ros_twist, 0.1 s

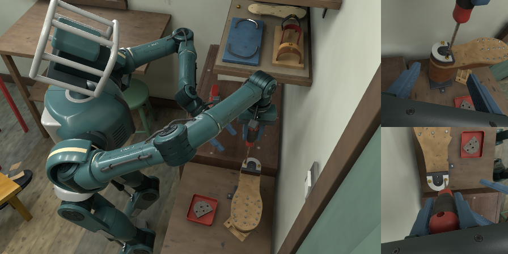R 550 -57 370, 0 -6 -100, -100 5 0, 32. L 481 -3 281, 69 -45 -57, -54 -84 0, 76. Base. Camera 367 -731 1186, -1 65 -76, 100 2 0

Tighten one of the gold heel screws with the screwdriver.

right_twist: {linear: {x: -0.005, y: 0.003, z: 0.009}, angular: {x: 0.01, y: 0.01, z: 2.15}}
right_gripper: {position: 0.000}
left_twist: {linear: {x: 0.000, y: 0.000, z: 0.000}, angular: {x: 0.00, y: 0.00, z: 0.00}}
left_gripper: {position: 0.076}
cmd_vel: {linear: {x: 0.000, y: 0.000}, angular: {z: 0.00}}
